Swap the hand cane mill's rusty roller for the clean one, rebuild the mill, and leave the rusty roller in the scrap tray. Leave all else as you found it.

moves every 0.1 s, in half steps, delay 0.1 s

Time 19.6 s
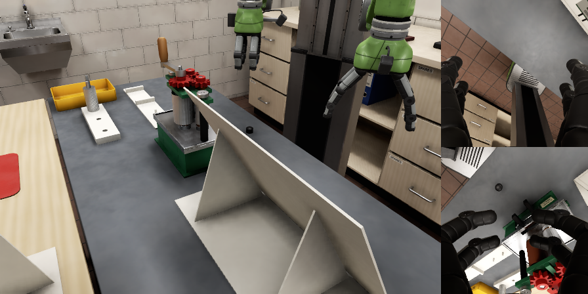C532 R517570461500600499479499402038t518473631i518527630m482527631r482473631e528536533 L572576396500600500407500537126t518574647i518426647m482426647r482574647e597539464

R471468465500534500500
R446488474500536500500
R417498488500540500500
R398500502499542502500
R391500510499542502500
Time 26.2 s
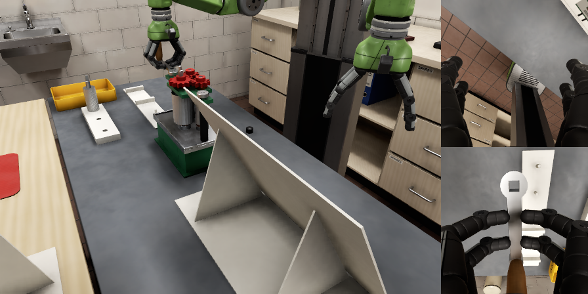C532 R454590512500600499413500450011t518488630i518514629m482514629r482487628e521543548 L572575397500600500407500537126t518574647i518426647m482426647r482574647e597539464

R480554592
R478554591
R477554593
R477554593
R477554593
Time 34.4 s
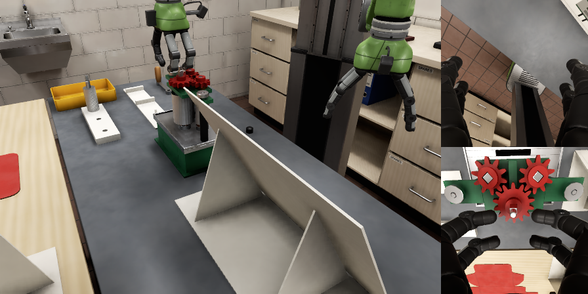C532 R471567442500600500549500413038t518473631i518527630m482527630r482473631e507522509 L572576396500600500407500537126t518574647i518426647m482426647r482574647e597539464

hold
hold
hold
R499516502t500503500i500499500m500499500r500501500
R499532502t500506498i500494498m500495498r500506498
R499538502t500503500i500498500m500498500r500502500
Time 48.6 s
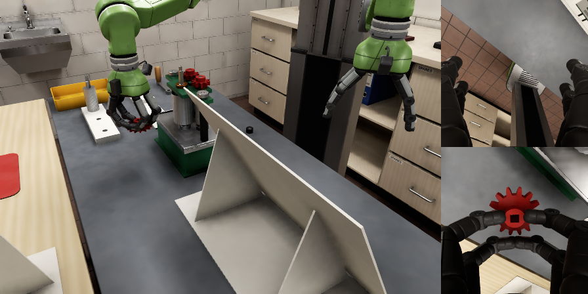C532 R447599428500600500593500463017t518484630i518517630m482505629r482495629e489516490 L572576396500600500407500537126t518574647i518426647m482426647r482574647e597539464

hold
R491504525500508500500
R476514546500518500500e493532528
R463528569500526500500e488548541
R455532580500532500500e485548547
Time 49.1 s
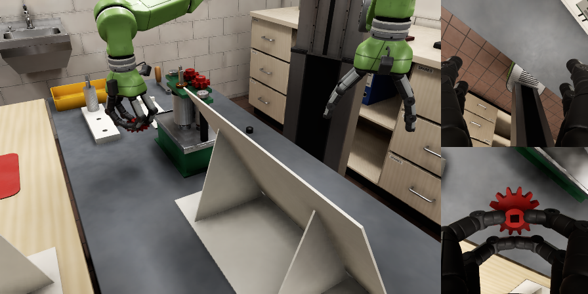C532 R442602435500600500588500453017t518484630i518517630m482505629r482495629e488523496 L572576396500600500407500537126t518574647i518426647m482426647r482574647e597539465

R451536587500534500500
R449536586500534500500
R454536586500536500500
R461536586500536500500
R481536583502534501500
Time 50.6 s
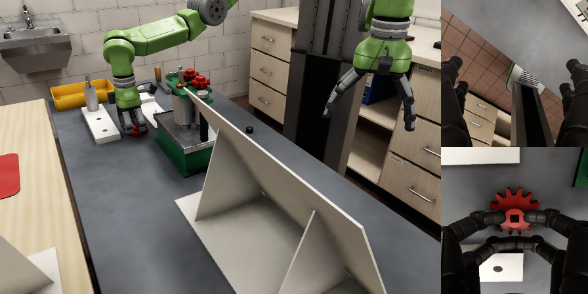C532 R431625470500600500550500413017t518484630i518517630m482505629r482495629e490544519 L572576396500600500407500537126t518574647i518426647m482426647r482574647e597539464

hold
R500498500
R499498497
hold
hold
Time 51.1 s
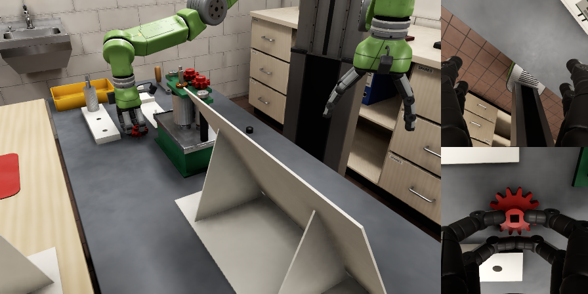C532 R431625470500600500550500413017t518484630i518517630m482505629r482495629e489544519 L572575396500600500407500537126t518574647i518426647m482426647r482574647e597539464

hold
R503498504t500511494i500482490m500485490r500515491
Rt500504498i500493497m500494497r500506497
Rt500499500i500500501m500500501r500500501
Rt500499500i500501500m500501500r500499500
Rt500498499i500502499m500502499r500498499
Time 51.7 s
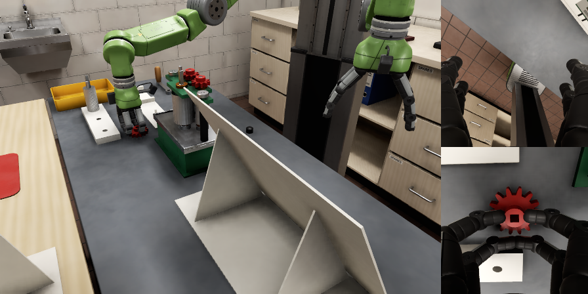C532 R431625470500600500550500413019t518483631i518518631m482506630r482495629e489544519 L572575396500600500407500537126t518574647i518426647m482426647r482574647e597539465

Rt500498499i500502499m500502499r500498499
R502498501t500495500i500505500m500507500r500493500
Rt500492501i500510500m500515501r500484501
Rt500495500i500507500m500514501
Rt500499500i500503500r500489501
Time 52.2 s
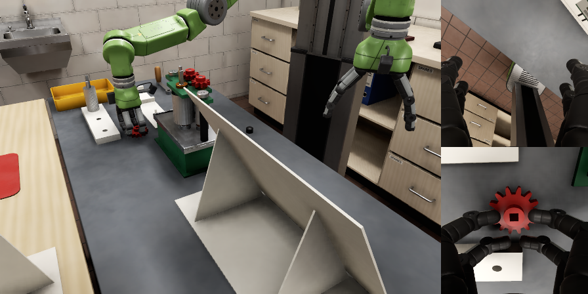C532 R431625470500600500550500413036t518475631i518527631m482519630r482481630e489544519 L572575396500600500407500537126t518574647i518426647m482426647r482574647e597539464

Ri500498500m500505500
Ri500497500
Rm500501500
hold
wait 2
R502484501t500497500i500503500m500503500r500496500
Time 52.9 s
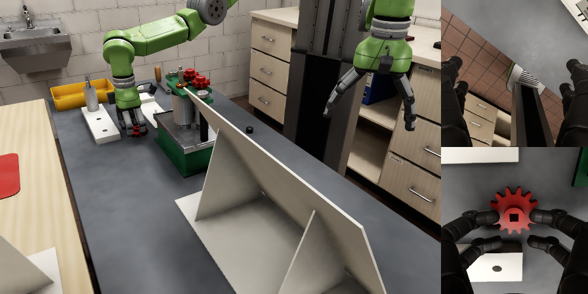C532 R431625470500600500550500413032t518476631i518524631m482524630r482477630e489544519 L572575396500600500407500537126t518574647i518426647m482426647r482574647e597539464

R502464501500498500500
R504440500500486500500r500497500
R509422500500472500500i500501500
R510404499502464501500m500501500
R512396495503460499500
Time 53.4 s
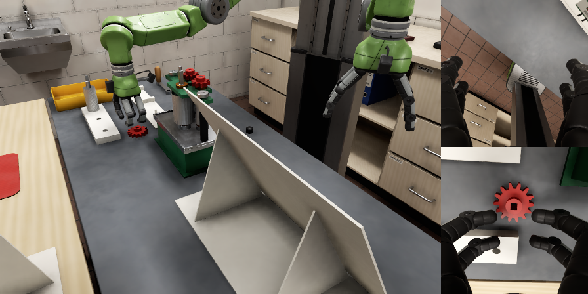C532 R432614470499600499558500419038t518473631i518527631m482526630r482473630e491543520 L572575396500600500407500537126t518574647i518426647m482426647r482574647e597539464

R513394493501458498500
R512394495501456498500
R512394495501456498500
R515392494501458498500
R517396494503456499500
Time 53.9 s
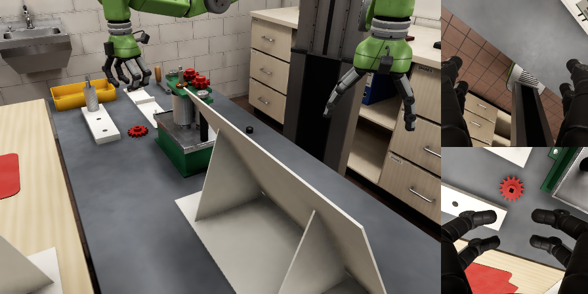C532 R435587468499600499584500446038t518473631i518527631m482527630r482473630e493535520 L572575396500600500407500537126t518574647i518426647m482426647r482574647e597539464

R525400489503454499500
R547420478501452498500
R567444467501450498500
R584470458503452499500
R591488453503456499500
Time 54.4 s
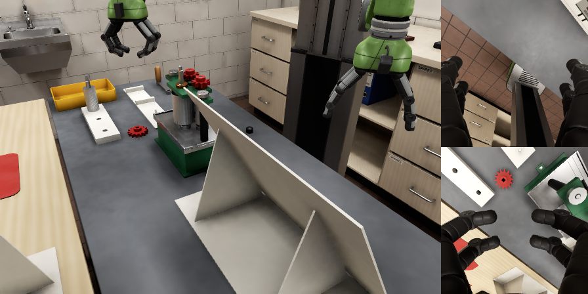C532 R447564462499600499599501490038t518473631i518527631m482527630r482473630e499522517 L572575396500600500407500537126t518574647i518426647m482426647r482574647e597539464

R595498450501458498500
R595498450499458497500
R594498452499458497500
R593500454500458500500
R593502454500458500500
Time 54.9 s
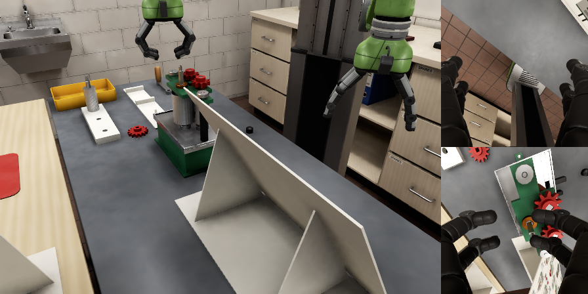C532 R469563450500600500597500525038t518473631i518527631m482527630r482473630e507521514 L572576396500600500407500537126t518574647i518426647m482426647r482574647e597539464

R589504456498460499500
R570512466499466497500
R547516478498474499500
R524512490498486499500
R507504499498494499500
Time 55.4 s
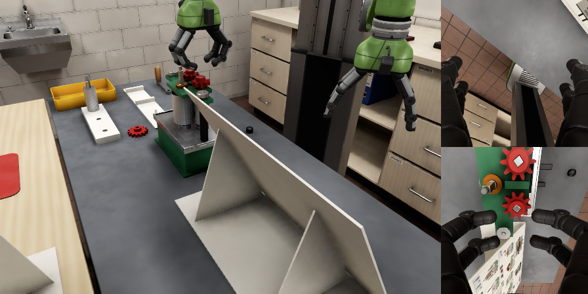C532 R489566439500600500584500555038t518473631i518527631m482527630r482473630e515522509 L573576396500600500407500537126t518574647i518426647m482426647r482574647e597539464

hold
hold
hold
hold
hold
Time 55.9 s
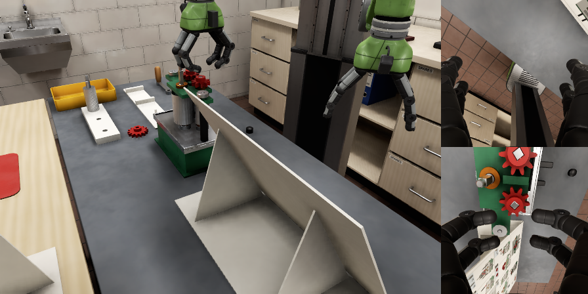C532 R490566438500600500582500557038t518473631i518527631m482527630r482473630e515523509 L572575396500600500407500537126t518574647i518426647m482426647r482574647e597539464

R498500503
hold
R500498504
Re500478500
Re500482500
hold
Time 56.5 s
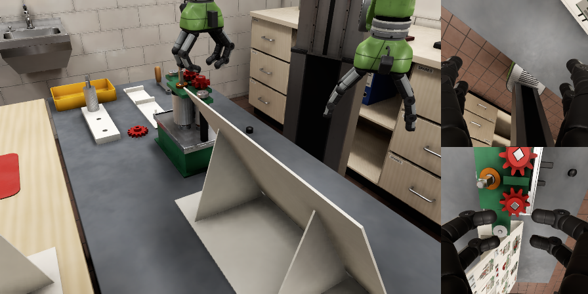C532 R489566439500600500582500557038t518473631i518527631m482527630r482473630e515522510 L572576396500600500407500537126t518574647i518426647m482426647r482574647e597539464

hold
R501516503t500501500i500499500m500499500r500501500
R501532503t500505499i500493498m500493498r500507498
R501540503t500502500i500498500m500498500r500502500
R501534503t500504498i500494498m500494498r500505498
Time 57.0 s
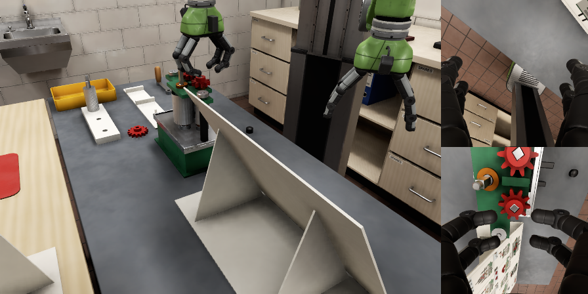C532 R490571439500600500582500557032t518476630i518524630m482524630r482476630e516524510 L572576396500600500407500537126t518574647i518426647m482426647r482574647e597539464

R500522504t500508497i500488495m500488495r500512495
Rt500499500i500498500m500498500r500502500
Rt500497502i500504502m500504502r500496502
R501498503i500508504
Ri500505502r500495502
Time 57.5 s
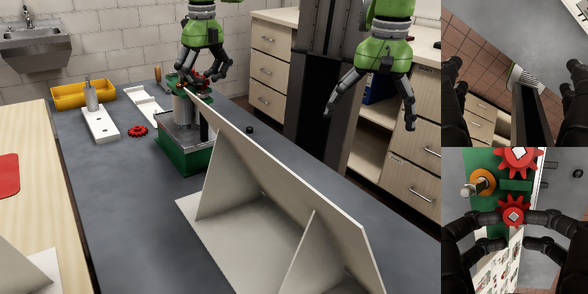C532 R490575439500600500582500557026t518477630i518520629m482519629r482481629e516526511 L572575396500600500407500537126t518574647i518426647m482426647r482574647e597539464

Rt500504500i500497501m500497501r500502501
Rt500508500i500495500r500504501
Ri500495500m500495500r500505500
Ri500494500m500495500r500505500
Rt500497500i500499500m500495500r500505500
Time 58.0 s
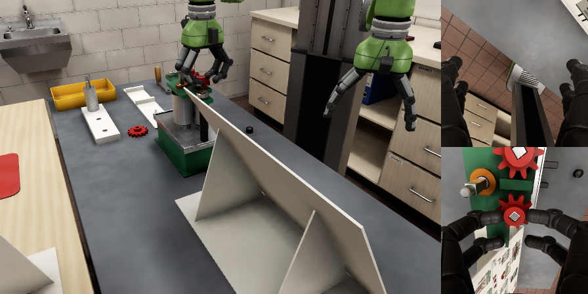C532 R490575439500600500582500557022t518482631i518520631m482520631r482480631e516526511 L572576396500600500407500537126t518574647i518426647m482426647r482574647e597539464

Rm500495500r500505500
Ri500500499m500495500r500505500
Rm500495500r500505500
Rm500495500r500505500
Rm500495500r500505500
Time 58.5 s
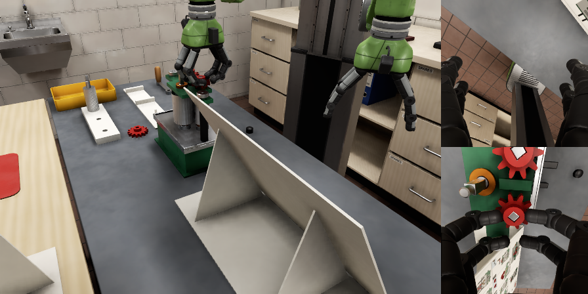C532 R490575439500600500582500557024t518479631i518519631m482512631r482487631e516526511 L572576396500600500407500537126t518574647i518426647m482426647r482574647e597539464

Rm500495500r500505500
Rm500495500r500505500
Rt500503499i500499499m500499499r500501499
Rt500508498i500492497m500494496r500506496
Rt500512495i500485493m500488491r500512491
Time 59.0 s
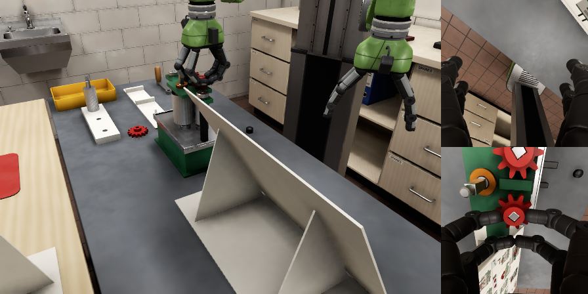C532 R490575439500600500582500557024t518480631i518519631m482507631r482493631e516526511 L572576396500600500407500537126t518574647i518426647m482426647r482574647e597539464

Rt500513493i500481490m500484489r500516489
hold
Rt500512493i500482490m500484490r500516490
Rt500512494
R501494503
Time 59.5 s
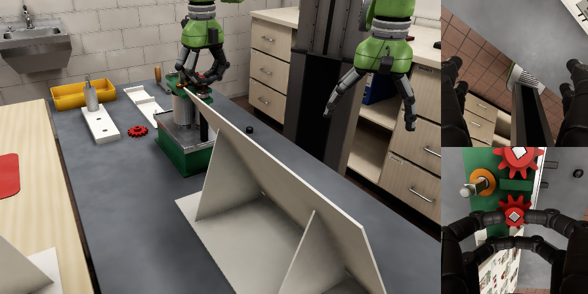C532 R490575439500600500582500557018t518483630i518518630m482505629r482494629e516526511 L572576396500600500407500537126t518574647i518426647m482426647r482574647e597539464

R501472503
R498448503500502500500
R489436512500514500500
R473438524502526501500
R450454540502536501500
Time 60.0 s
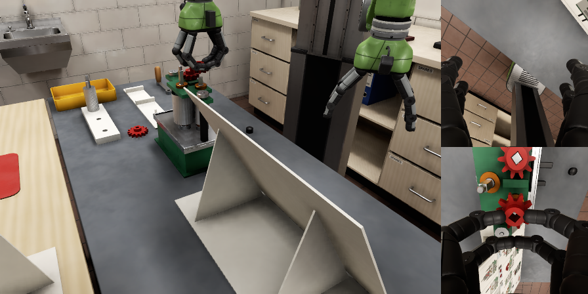C532 R488565440500600499586501551018t518484630i518518630m482505630r482494630e515521510 L572576396500600500407500537126t518574647i518426647m482426647r482574647e597539464

R427474555500540500500
R415490565501542498500
R412498567501542498500
R412508567502544501500
R417522566502544501500
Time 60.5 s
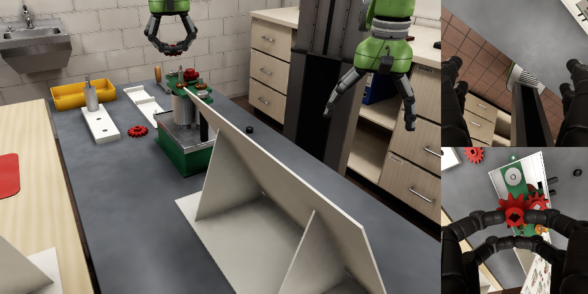C532 R468560454500600499599500517018t518484630i518518630m482505630r482494630e509519517 L572575396500600500407500537126t518574647i518426647m482426647r482574647e597539464

R425542559502544501500e472528521
R433560554502544501500e476534518
R439572548500544500500
R443578544499544502500
R443582544501542503500
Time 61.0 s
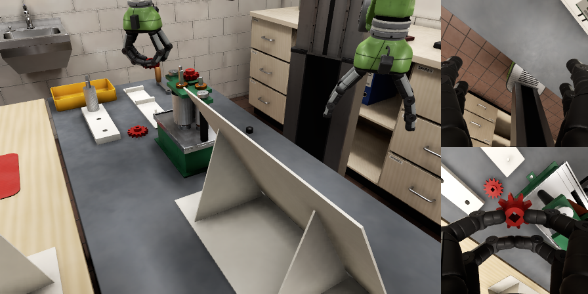C532 R449575468501600500597499476018t518484630i518518630m482505630r482494630e502527522 L572575396500600500407500537126t518574647i518426647m482426647r482574647e597539464

R445584545501542503500
R446582543499542502500
R447582541499542502500
R445582540499542502500
R444582542499542502500
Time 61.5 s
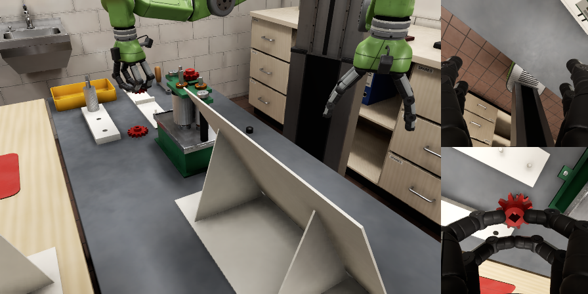C532 R434597480501600501581500441018t518484630i518518630m482505630r482494630e495539526 L572575396500600500407500537126t518574647i518426647m482426647r482574647e597539464

R446582543499542502500
R450582540498542503500
R460576530498538503500
R472566521501530503500
R487548511501518503500
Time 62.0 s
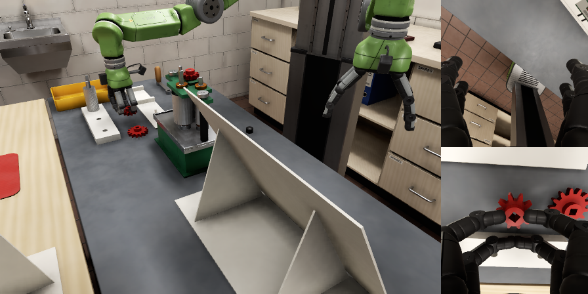C532 R421619489501600500554500416018t518484630i518518630m482505630r482494630e487544528 L572575396500600500407500537126t518574647i518426647m482426647r482574647e597539464

R498532503
R503514499
hold
hold
hold
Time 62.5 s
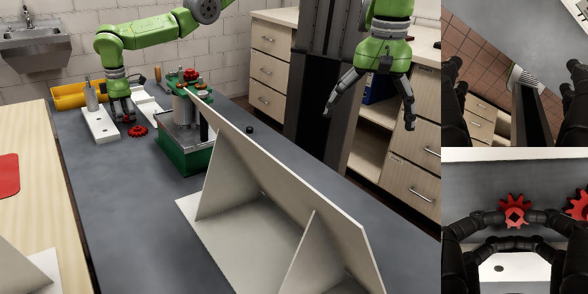C532 R420625490500600500549500413018t518484630i518518630m482505630r482494630e485545527 L572575396500600500407500537126t518574647i518426647m482426647r482574647e597539464

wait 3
R504498500
hold
hold
R502498501
hold
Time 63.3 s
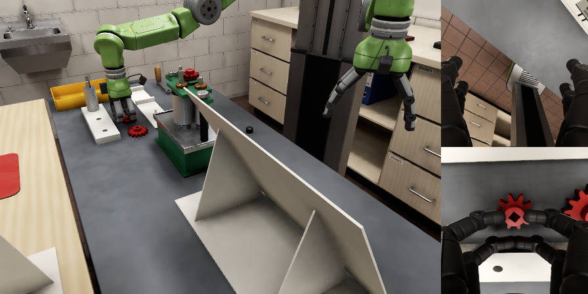C532 R420625490500600500549500413018t518484630i518518630m482505630r482494630e485545527 L572575396500600500407500537126t518574647i518426647m482426647r482574647e597539464

Rt500506497i500490496m500492495r500509495
Rt500500501i500499500m500499500r500501500
Rt500499500i500501500m500501500r500499500
Rt500498500i500501500m500502500r500498500
Rt500498499i500502499m500502499r500498499
Rt500497499i500502499m500503499r500497499
Rt500493499i500509499m500513500r500487500
Rt500493500i500509500m500516501r500485501
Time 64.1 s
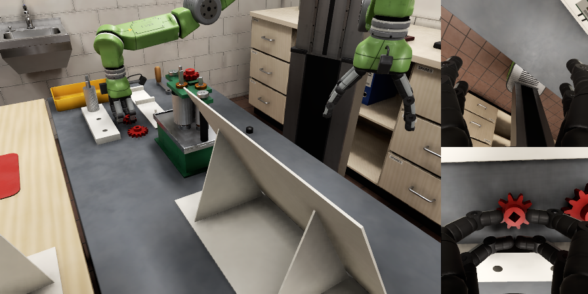C532 R420625490500600500549500413025t518480630i518521630m482509629r482491629e485545527 L572575396500600500407500537126t518574647i518426647m482426647r482574647e597539464

Rt500497500i500506500
Ri500500501
Ri500497500
Ri500496500
hold
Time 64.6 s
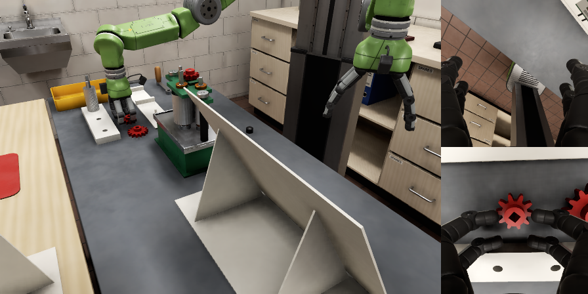C532 R420625490500600500549500413035t518475630i518526630m482524631r482477631e485545527 L572575396500600500407500537126t518574647i518426647m482426647r482574647e597539464

hold
hold
hold
R502484501t500498500i500503500m500503500r500497500
R504468500500504500500
R517448494500520500500r500497500e515494502
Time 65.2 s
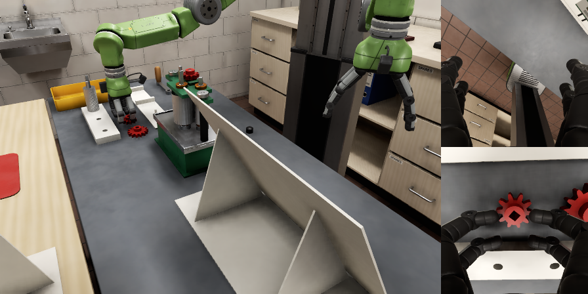C532 R420624490500600501549500413034t518475630i518525630m482525631r482475631e485545528 L572575396500600500407500537126t518574647i518426647m482426647r482574647e597539464

R534434485500536500500
R548426476500546500500
R560424472500552500500
R563422469500554500500
R564424467499554497500
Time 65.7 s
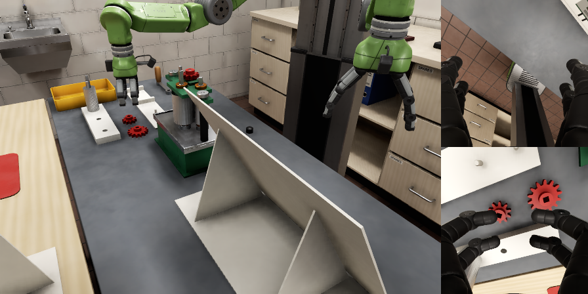C532 R431606484499600500514500401037t518474630i518527630m482527631r482473631e494546529 L572575396500600500407500537126t518574647i518426647m482426647r482574647e597539464

R564424467499554497500
R564424467501554498500
R564422467501554498500
R564422467500552496500
R564422467499552497500
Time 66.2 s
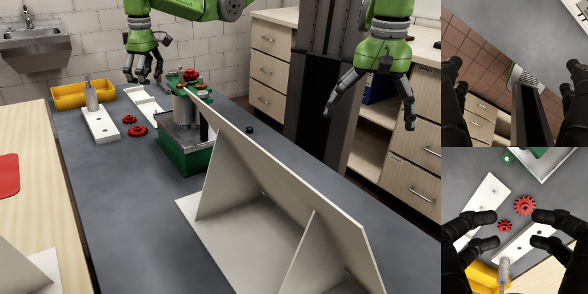C532 R447586476499600500466499406037t518474630i518527630m482527631r482473631e502543527 L572575396500600500407500537126t518574647i518426647m482426647r482574647e597539464

R564424467501554498500
R569428468501556498500
R572436465501556498500
R579454462501554498500
R582474461501552498500
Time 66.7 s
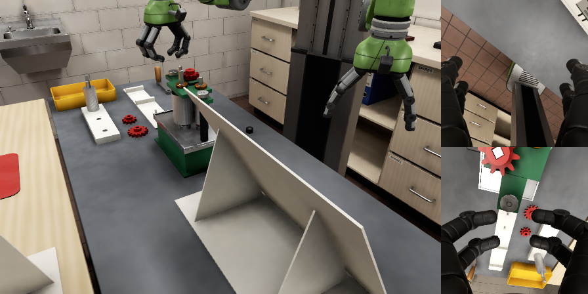C532 R465567466499600500425499434037t518474630i518527630m482527631r482473631e508535524 L572575396500600500407500537126t518574647i518426647m482426647r482574647e597539464

R569494468499544497500
R549506477499532497500
R526508490499518497500
R508502498
hold
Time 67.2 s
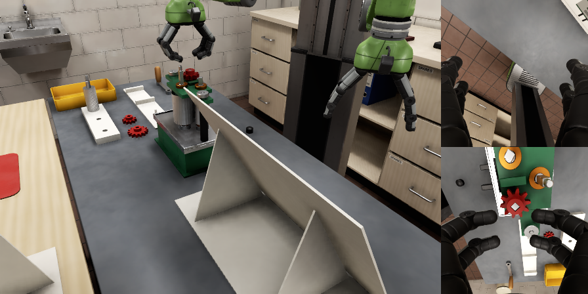C532 R478567460500600500409500459037t518474630i518527630m482527631r482473631e514532522 L572576396500600500407500537126t518574647i518426647m482426647r482574647e597539464

hold
hold
hold
hold
R500500504
hold
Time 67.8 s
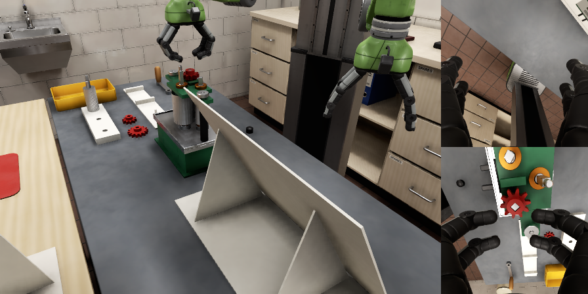C532 R478567460501600500409500459037t518474630i518527630m482527631r482473631e513532522 L572575396500600500407500537126t518574647i518426647m482426647r482574647e597539464

hold
hold
R501514503t500502500i500499500m500499500r500501500
R499530502501500503500t500505499i500494498m500494498r500506498e503518504
R498538503t500502500i500498500m500498500r500502500e504518505
R501532503t500502500i500496499m500496499r500504499e503522504 Le499498497
